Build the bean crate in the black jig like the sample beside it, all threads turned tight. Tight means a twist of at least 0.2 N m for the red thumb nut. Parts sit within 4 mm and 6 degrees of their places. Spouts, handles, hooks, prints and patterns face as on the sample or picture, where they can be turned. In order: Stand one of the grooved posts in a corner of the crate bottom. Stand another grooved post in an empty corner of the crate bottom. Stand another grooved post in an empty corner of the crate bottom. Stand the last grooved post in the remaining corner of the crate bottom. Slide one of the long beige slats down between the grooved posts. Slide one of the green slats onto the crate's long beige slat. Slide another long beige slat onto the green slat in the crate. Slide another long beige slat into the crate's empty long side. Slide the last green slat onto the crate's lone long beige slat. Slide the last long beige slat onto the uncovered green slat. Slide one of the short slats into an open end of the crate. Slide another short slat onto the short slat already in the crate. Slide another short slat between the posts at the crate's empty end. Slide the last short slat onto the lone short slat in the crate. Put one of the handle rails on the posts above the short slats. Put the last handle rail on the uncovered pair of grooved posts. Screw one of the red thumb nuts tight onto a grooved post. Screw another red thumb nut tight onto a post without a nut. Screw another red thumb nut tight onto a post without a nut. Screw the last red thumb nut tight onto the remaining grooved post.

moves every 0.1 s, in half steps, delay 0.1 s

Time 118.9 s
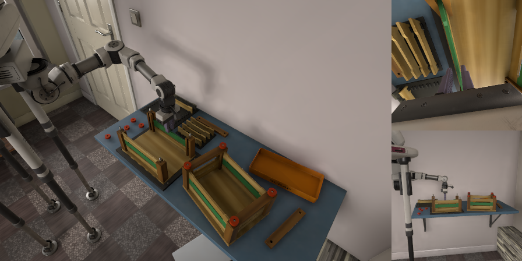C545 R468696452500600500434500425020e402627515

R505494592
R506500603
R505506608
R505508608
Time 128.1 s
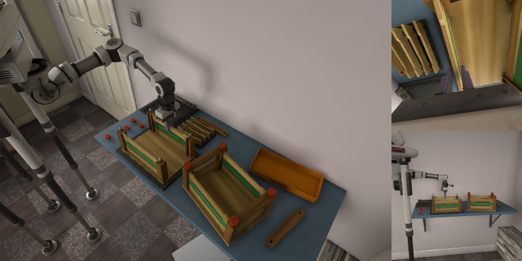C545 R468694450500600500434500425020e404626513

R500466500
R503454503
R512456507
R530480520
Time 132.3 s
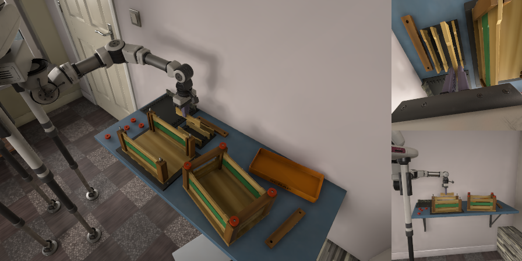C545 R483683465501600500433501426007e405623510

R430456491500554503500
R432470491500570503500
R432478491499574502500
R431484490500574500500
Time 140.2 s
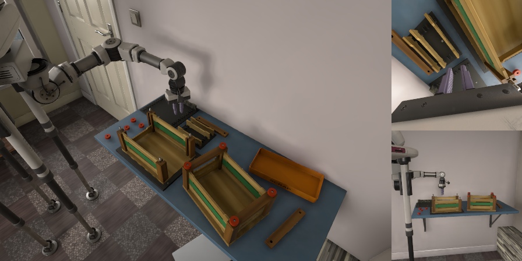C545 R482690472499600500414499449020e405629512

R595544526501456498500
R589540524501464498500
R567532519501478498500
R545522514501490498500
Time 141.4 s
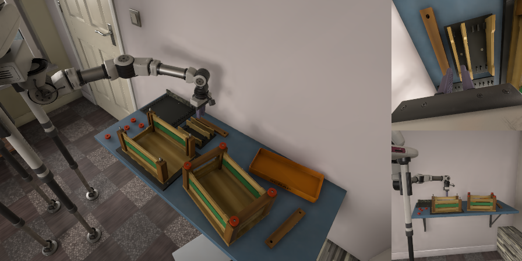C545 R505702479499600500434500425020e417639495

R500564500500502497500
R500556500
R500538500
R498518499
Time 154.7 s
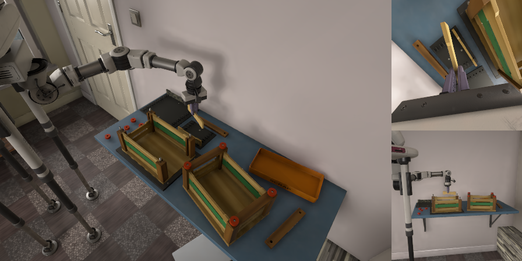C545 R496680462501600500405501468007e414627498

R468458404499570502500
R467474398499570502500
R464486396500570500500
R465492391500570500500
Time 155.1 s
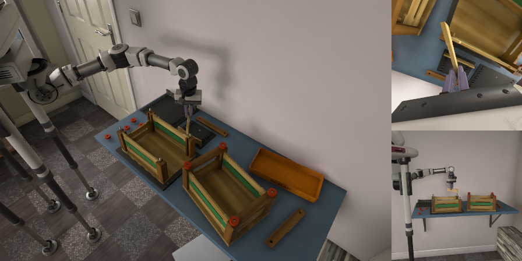C545 R489672442500600500402500518007e416624492

R467498392500568500500
R466502397499562502500
R471512412499544502500
R478522433500524500500
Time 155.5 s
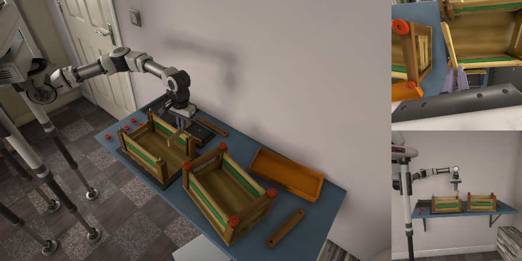C545 R482672420500600500421500561007e420624482

R488532464
R496538489
R500532500
R502522501
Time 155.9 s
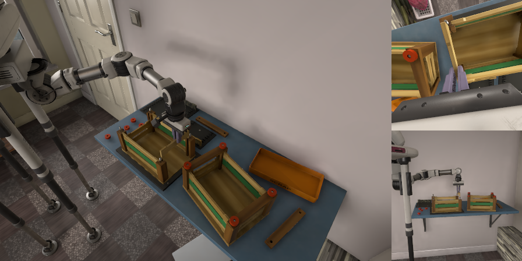C545 R480678413500600500425500566007e421628481

R500510500
hold
hold
hold
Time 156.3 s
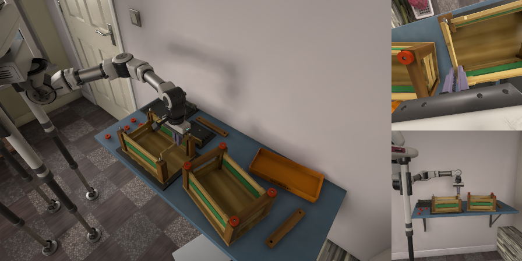C545 R480680413500600500425500566007e421628481

R502502501
R502506504
R501510506
R501512506
R500512503
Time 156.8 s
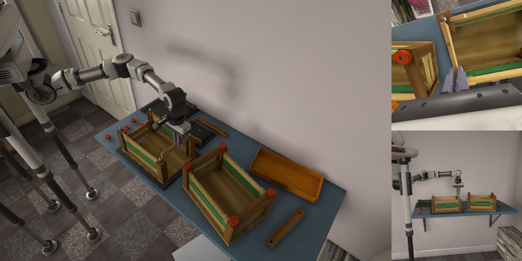C545 R480682414500600500425500566007e421629481

R500512500
R500510500
R500506500
hold
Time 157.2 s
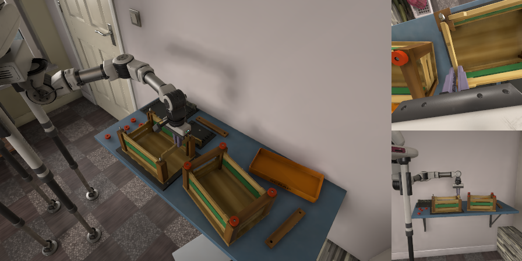C545 R480684414500600500425500566007e421630482

hold
R500512500
R500526500e503518500
R500542500e502532504
R500554500e501534506
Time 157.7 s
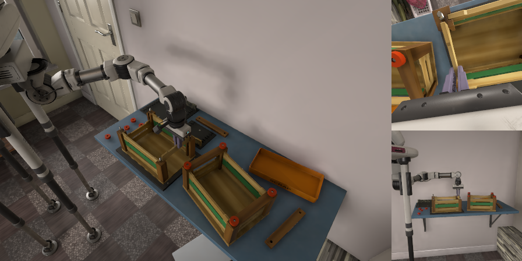C545 R480688414500600500425500566007e422634482

R500562500e503528500
R501564498e502530501
R500564500
R498562499
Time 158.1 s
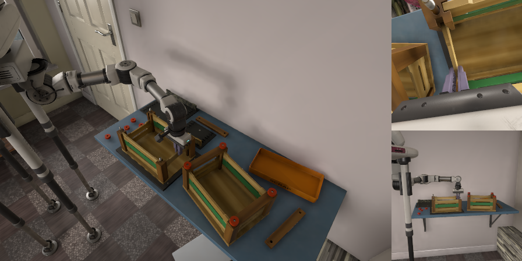C545 R480700414500600500425500566007e422640482

R500558500
R501544498
R500530500
R500518500
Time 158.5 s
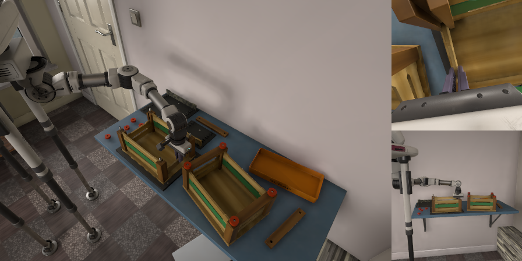C545 R480712413500600500425500566007e422645482

R499508502
hold
R500502500
hold
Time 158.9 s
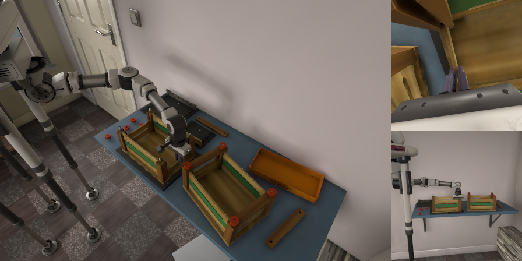C545 R480713414500600500425500566007e422645482

R500502500500500500513
hold
hold
hold
hold
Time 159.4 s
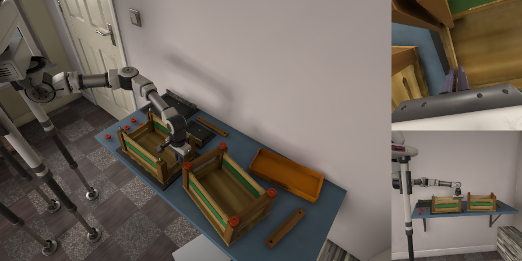C545 R480713414500600500425500566018e422646482

hold
hold
hold
R500482500
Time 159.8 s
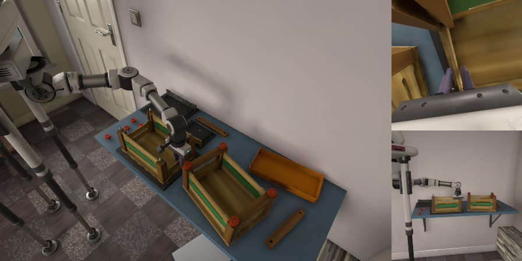C545 R480713414500600500425500566020e422646482

R500462500
R502432501
R502410504
R503396513
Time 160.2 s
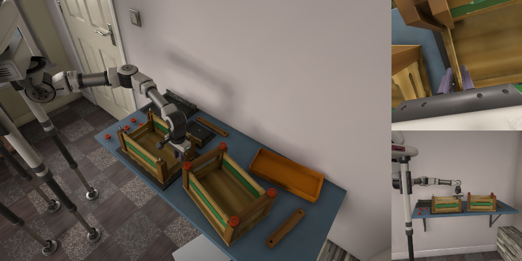C545 R480703414500600500425500566020e422639483

R504394524
R507402542
R511416559500498500500
R512444564500484500500
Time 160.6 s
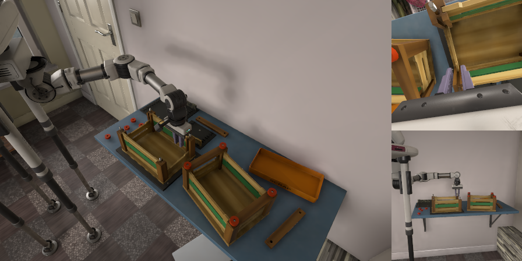C545 R481682420500600500425500566020e420629487

R512468561500466500500
R509488552499446502500
R509496543499434502500
R507502539502428501500
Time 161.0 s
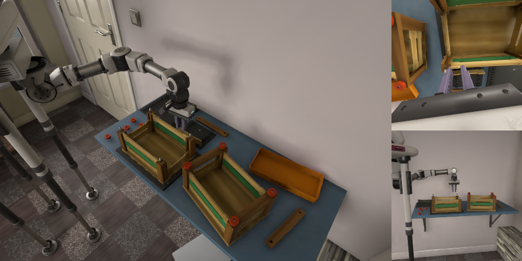C545 R484676432500600499409500541020e417626493

R507506539502428501500
R507508539500428500500
R507510539500428500500
R508510538500428500500
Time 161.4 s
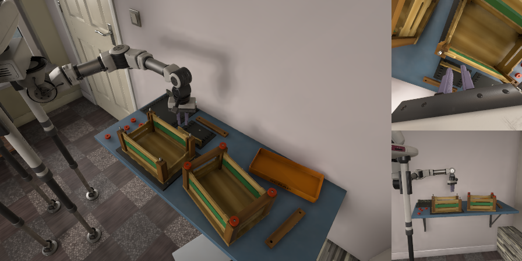C545 R485677441500600500401500490020e415626497

R508512538500428500500
R506516536500428500500
R506520536500432500500e489514520
R509532543500446500500
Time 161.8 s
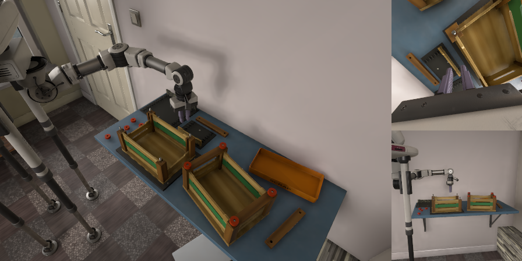C545 R486680448500600500419500442020e413627501

R509546552500464500500
R509566552500482500500
R508582540
R504572524
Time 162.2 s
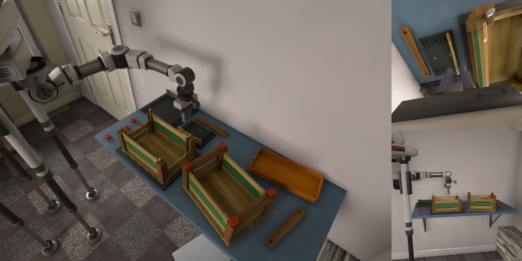C545 R488691458500600499434500425020e411633505

R502550510
R500524500
R500508500
hold
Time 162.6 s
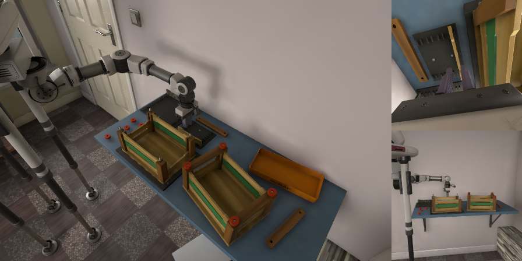C545 R489700460500600499434500425020e411637505

R500500500
R500502497e501510498
R498516496
R497532497
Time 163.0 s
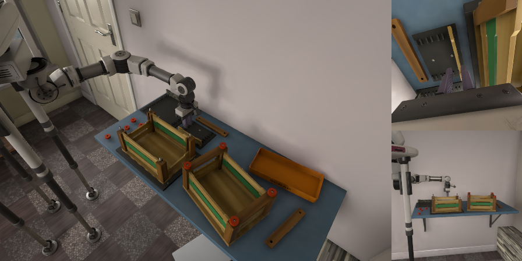C545 R488702460500600500434500425020e411639505

R497552497
R497566497
R498558499
R500540500
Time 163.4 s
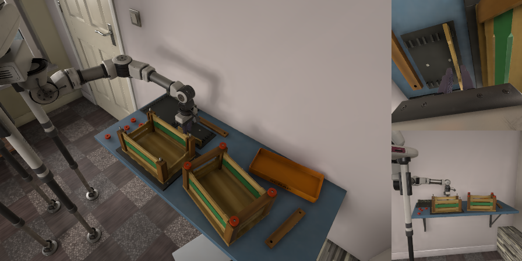C545 R488713460500600500434500425020e411644505

R500518500
R500506500
hold
R500500500500500500480
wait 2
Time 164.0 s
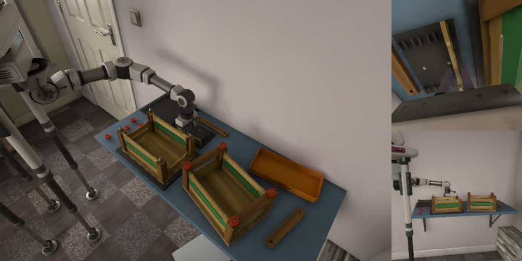C545 R488715460500600500434500425020e411646505

hold
hold
hold
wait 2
R500484500
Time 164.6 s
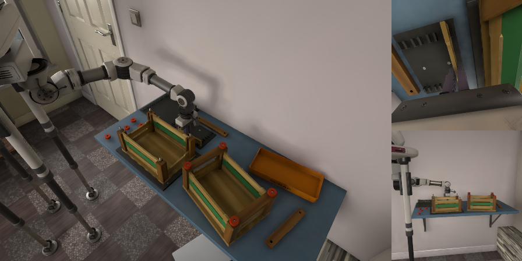C545 R488715460500600500434500425007e411645505

R500464500
R500436497
R498412493
R496398483
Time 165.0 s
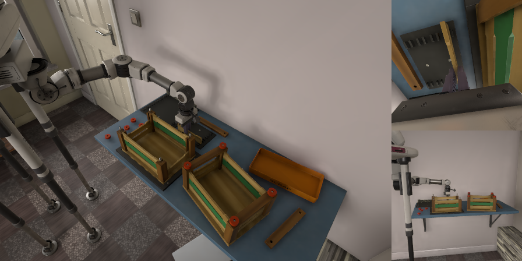C545 R488706459500600500434500425007e411639506

R493396471
R488402454502498501500
R487414443502492501500
R486438442500470500500
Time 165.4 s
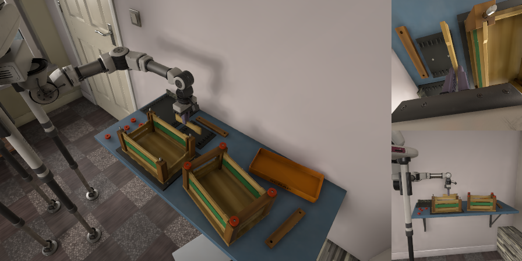C545 R486685452500600500435500424007e412628502

R486458445500446500500
R486472447500432500500
R488478449500428500500
R488484449499428502500
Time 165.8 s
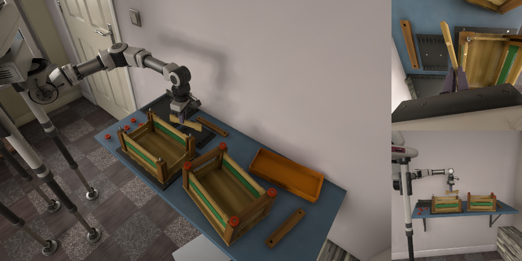C545 R483676441500600501469501405007e414623496

R488486446497428500500
R488490446498426499500
R486492447500426500500
R486492447500428500500
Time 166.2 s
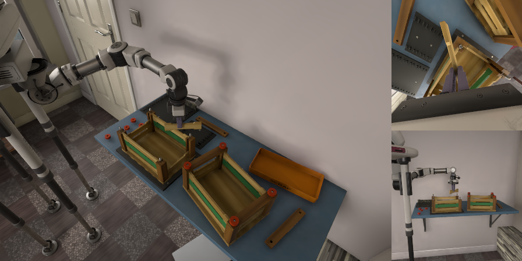C545 R481674429500600500521500402007e416620491

R486492445500428500500
R486494442500430500500
R485496439500436500500
R484504438499458502500
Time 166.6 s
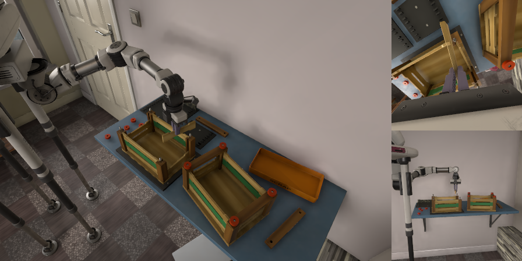C545 R478672418500600500566500425007e418617483

R484516443
R492530465
R497538487500500500500
R500532500
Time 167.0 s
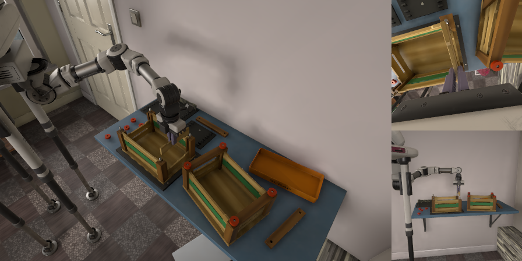C545 R475676408499600500575500434007e420619479

R500522500
R500510500
hold
hold
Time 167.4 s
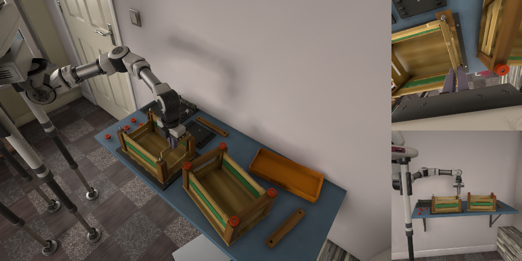C545 R475680408500600500575500434007e420620479

R500500500
R502504501
R502510501
R502512501
R502512501
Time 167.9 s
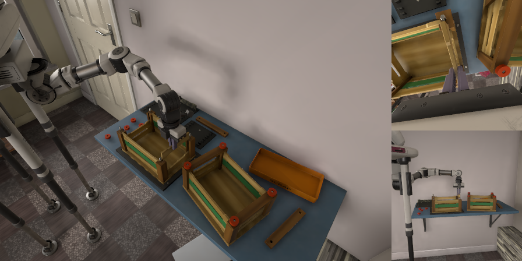C545 R476682408499600500575500434007e421621479

R500510500
R500512500
hold
hold
